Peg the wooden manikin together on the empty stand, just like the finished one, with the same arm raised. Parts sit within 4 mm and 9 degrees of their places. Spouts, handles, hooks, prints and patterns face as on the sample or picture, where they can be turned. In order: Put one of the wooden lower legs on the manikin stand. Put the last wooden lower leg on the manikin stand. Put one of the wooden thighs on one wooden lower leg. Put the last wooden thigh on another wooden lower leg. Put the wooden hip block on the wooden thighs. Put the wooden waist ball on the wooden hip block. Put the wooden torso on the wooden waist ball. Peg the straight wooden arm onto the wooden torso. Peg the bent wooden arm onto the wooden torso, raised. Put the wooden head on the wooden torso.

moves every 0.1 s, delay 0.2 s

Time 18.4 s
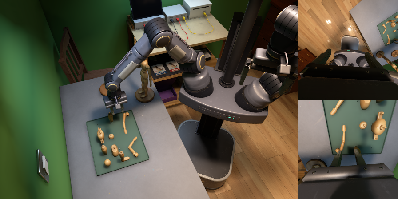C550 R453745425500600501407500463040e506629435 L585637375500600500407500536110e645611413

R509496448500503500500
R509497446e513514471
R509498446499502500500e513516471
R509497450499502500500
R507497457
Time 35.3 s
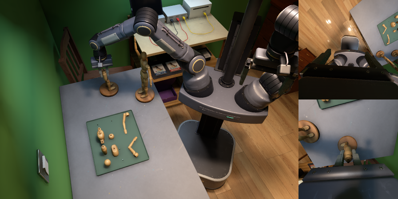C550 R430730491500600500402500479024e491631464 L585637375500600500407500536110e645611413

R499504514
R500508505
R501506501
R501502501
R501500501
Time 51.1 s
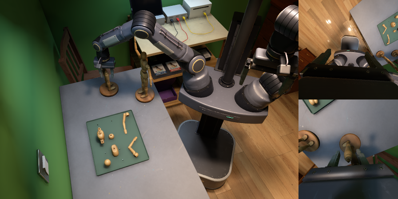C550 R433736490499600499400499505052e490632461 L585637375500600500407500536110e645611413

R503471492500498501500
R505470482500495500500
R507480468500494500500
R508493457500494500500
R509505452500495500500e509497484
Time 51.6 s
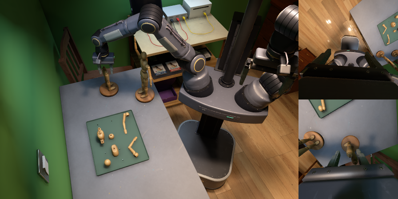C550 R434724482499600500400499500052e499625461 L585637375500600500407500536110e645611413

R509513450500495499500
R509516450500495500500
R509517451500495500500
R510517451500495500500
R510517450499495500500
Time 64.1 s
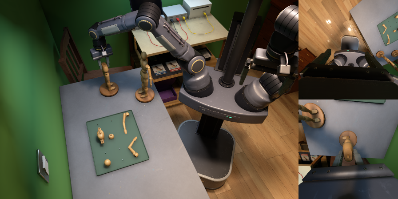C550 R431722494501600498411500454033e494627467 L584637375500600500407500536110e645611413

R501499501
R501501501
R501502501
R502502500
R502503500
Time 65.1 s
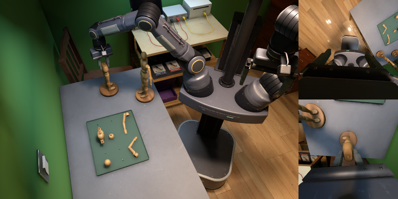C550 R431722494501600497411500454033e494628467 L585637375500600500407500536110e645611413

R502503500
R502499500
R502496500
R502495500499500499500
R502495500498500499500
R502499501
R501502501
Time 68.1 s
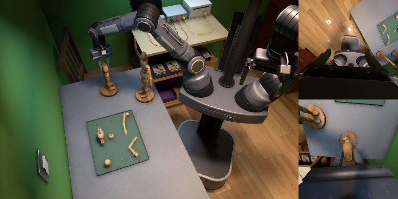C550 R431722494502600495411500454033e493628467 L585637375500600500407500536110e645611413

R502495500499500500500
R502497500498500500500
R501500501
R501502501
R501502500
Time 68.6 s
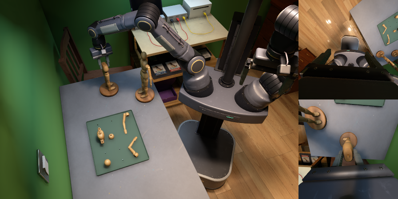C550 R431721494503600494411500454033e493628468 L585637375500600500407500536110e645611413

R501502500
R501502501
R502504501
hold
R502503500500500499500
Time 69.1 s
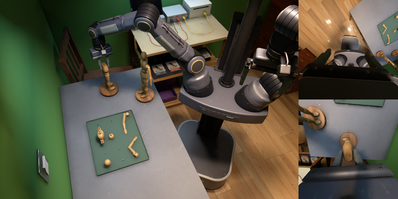C550 R431722494502600494411499454033e493629467 L585637375500600500407500536110e645611413

hold
hold
R502499500
R502496500
R502495500499499499500
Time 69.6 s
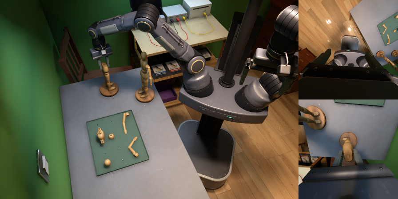C550 R431722494503600494411500454033e493629467 L585637375500600500407500536110e645611413

R502495500498499499500
R502498501
R501501501
R501503501
R501503501
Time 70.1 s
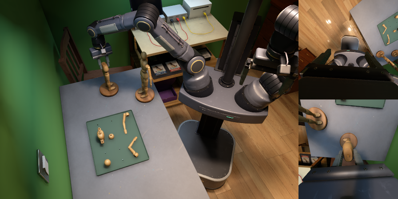C550 R431721494505600492412500453033e492629468 L585637375500600500407500536110e645611413

R502502501
R502503500
R502504500
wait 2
R502501500
R502499500
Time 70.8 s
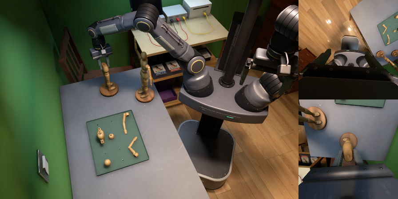C550 R431722494504600493412500453033e492629468 L585637375500600500407500536110e645611413

R502497500
R502495500
R501495501499500500500
R501498500
R501501500499500500500
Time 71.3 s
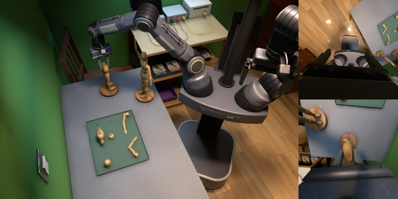C550 R431721494505600492412500453033e493629468 L585637375500600500407500536110e645611413

R501501500
R501502501
R501502500
R502503500
R502503500
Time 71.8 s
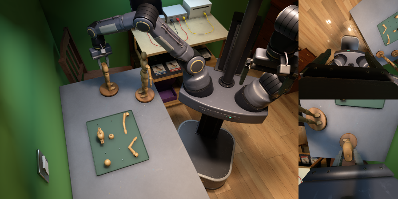C550 R431722494505600491412500453033e492629468 L585637375500600500407500536110e645611413

hold
hold
R501499500
R502496500
R502495500
R502496500499500500500
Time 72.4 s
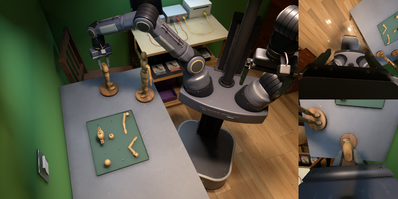C550 R431721494505600491412500453033e492629468 L584637375500600500407500536110e645611413

R502499500
R501501501
R501502501
R501503501
R502503501
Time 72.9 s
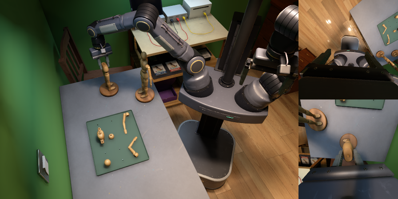C550 R431721493505599491412500453033e492629468 L585637375500600500407500536110e645611413

R502503500
R502504500
hold
hold
R502501500
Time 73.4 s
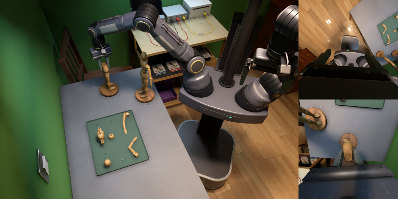C550 R431722494504600491412499453033e492629468 L585637375500600500407500536110e645611413

R502499500
R502497500
R502495501
R501495502499500499500
hold
R501500501
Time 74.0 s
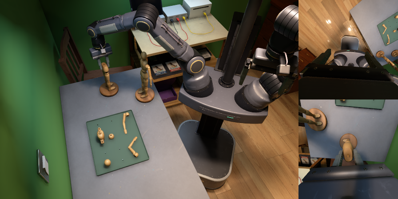C550 R431721494505599490412500453033e492629469 L585637375500600500407500536110e645611413

R501501501
R502502501
R502502501
R501503501
R501503501
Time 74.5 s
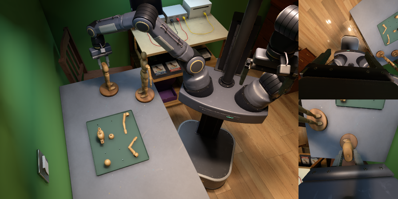C550 R431722494506599490412500453033e491630469 L585637375500600500407500536110e645611413

hold
R502503500
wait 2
R502499500
R502495500
R502495500499500500500
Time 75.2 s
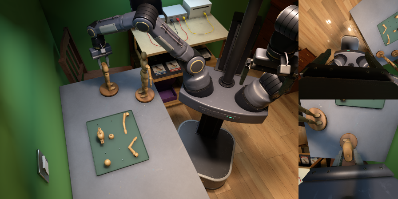C550 R431722494506599490412500453033e491630469 L585637375500600500407500536110e645611413

R502497499499500500500
R501499499
R501501500
R501502501
R501502501
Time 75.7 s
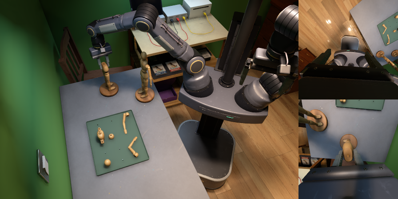C550 R431721493506599489412500453033e492630469 L585637375500600500407500536110e645611413

R501503500
R502504500
hold
hold
R501496501
R502489499
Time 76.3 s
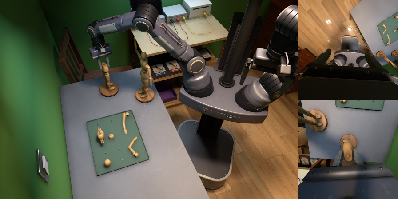C550 R431722493506599489412500453033e491630469 L585637375500600500407500536110e645611413

R505487493e508493496
R510490486e511491495
R513494480e514489496
R514496478e515488497
R512497480
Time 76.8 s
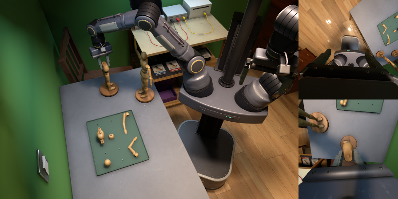C550 R433717489506599489412500453033e497626468 L585637375500600500407500536110e645611413

R509498486
R505499494
R503499499
R502499500
hold
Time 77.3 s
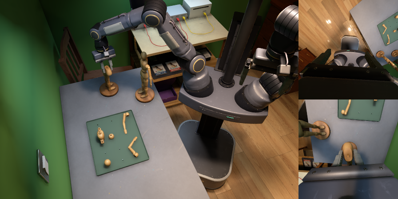C550 R437717481506599489412500453033e501623467 L584637375500600500407500536110e645611413

hold
R501503500499501500500
R501507500499502500500
R501509501
R501509501
R501509501
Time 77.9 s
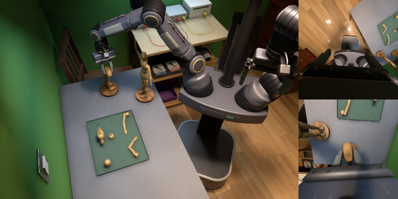C550 R437720481506599488411500455033e499624467 L584637375500600500407500536110e645611413

R502508501
R501504502
R500500503
R500498504
R500499503
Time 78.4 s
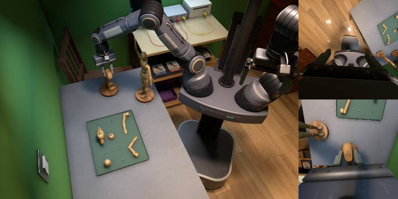C550 R437723482506599488411500455033e497625466 L585637375500600500407500536110e645611413

R500499502
R500499502
hold
hold
R502498499
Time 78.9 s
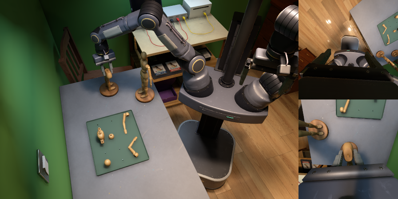C550 R437723483506599488411500455033e497626466 L585637375500600500407500536110e645611413

R503496498
R503493498
R502490499
R502491500
R502494500
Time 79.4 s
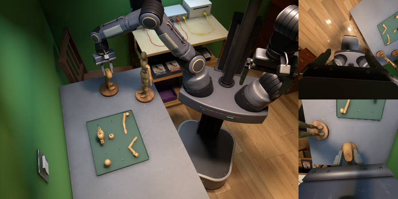C550 R437721482506599488411500455033e498624467 L585637375500600500407500536110e645611413

R501497500
R501498501
hold
hold
R501502501
R501506501
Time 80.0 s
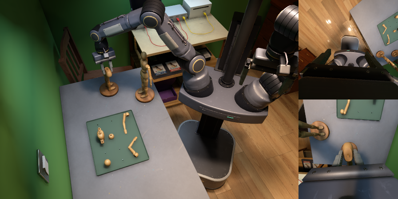C550 R437720482506599488411500455033e499624467 L585637375500600500407500536110e645611413

R501508501
R501507501
R501504502
R500500503
R500499503
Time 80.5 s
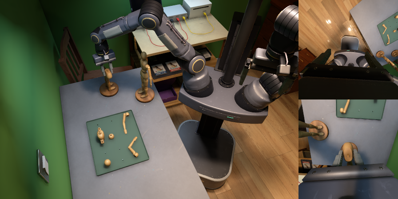C550 R437723482506599488411500455033e497625467 L585637375500600500407500536110e645611413

R500499502
hold
R501499502
hold
R501498501
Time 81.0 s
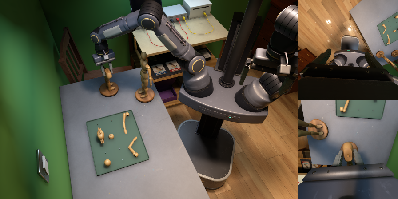C550 R436723483506599488411500455033e497626467 L585637375500600500407500536110e645611413

R502498499
R503496498
R503493498
R502490498
R501491499
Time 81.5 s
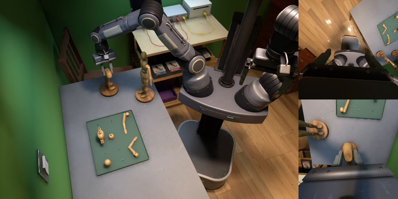C550 R437722482506599488411500455033e498625467 L585637375500600500407500536110e645611413

R502494500
R502497501
hold
hold
R497499508
R493499517
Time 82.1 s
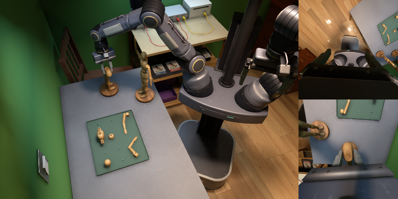C550 R437720482506599488411500455033e499624467 L584637375500600500407500536110e645611413

R490499523
R489499525
R491499522
R494499516
R498500508
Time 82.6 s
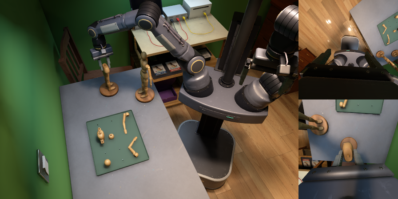C550 R432720492506599488411500455033e492629469 L584637375500600500407500536110e645611413

hold
hold
hold
R501501501
R501503501e497504497
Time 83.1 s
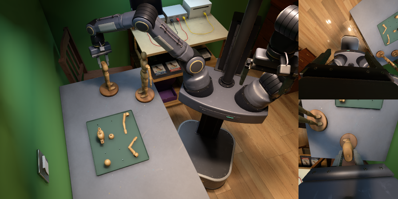C550 R430720495506599488411500455033e491630470 L585637375500600500407500536110e645611413

R501503501e497503497
R501502500e498502499
R501502501e498501500
R502502501e498502500
R502503501
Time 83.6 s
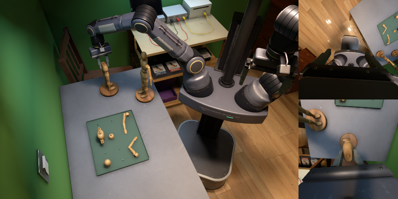C550 R430722495506599488411500455033e490631469 L585637375500600500407500536110e645611413

R502504501
R501503500500500500500
hold
hold
hold
R502504500
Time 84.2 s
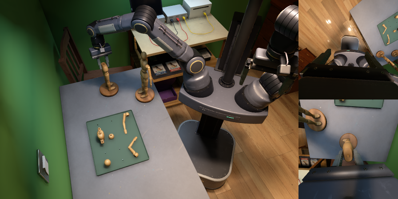C550 R430723495506599488411500455033e490632469 L585637375500600500407500536110e645611413

R502506500
R502507500
R502508500
R502508499
R502508499
